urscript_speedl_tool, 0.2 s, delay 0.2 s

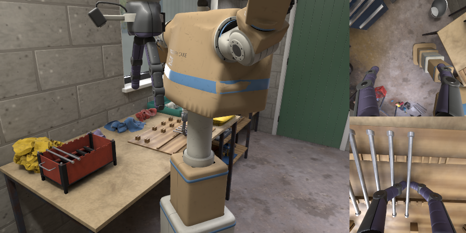R 82 644 1481, 0 100 1, -50 1 -86, 5, tips 0 -9 146, 0 12 147. L -52 112 451, 0 100 0, -39 0 92, 126, tips 0 75 146, 0 -74 147. Base. Camera 672, 0 34 94, 100 -1 0

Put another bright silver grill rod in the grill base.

speedl(in_tool([-0.003, 0.005, -0.045, -0.01, -0.01, -0.02]), a=5) # right
rq_move(255) # right
set_thumb([0.000, 0.009, -0.002]) # right
set_index([0.000, -0.005, -0.001]) # right
speedl(in_tool([0.000, 0.000, 0.000, 0.00, 0.00, 0.00]), a=5) # left
rq_move(0) # left
set_thumb([0.000, 0.000, 0.000]) # left
set_index([0.000, 0.000, 0.000]) # left
set_base([0.000, 0.000, 0.00])
